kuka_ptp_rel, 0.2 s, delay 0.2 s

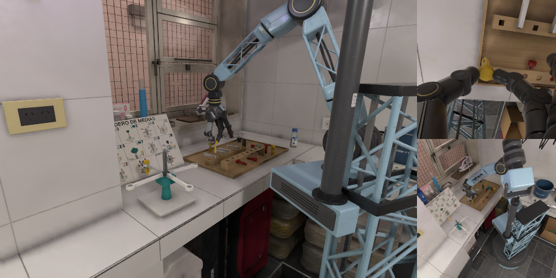R joints -12 21 23 112 -17 48 103, 569 288 176, 5 -5 -100, 53 -85 7, 18, tips 0 -22 175, 30 95 176, 0 19 177, -30 99 175. Torso joints 501. Base. Camera -502 727 503, 90 -34 -27, -35 -94 1

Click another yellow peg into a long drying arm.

PTP_REL {A1 -3.37, A2 -2.39, A3 1.40, A4 2.20, A5 0.88, A6 -0.28, A7 3.39}
GRIP(3.5)
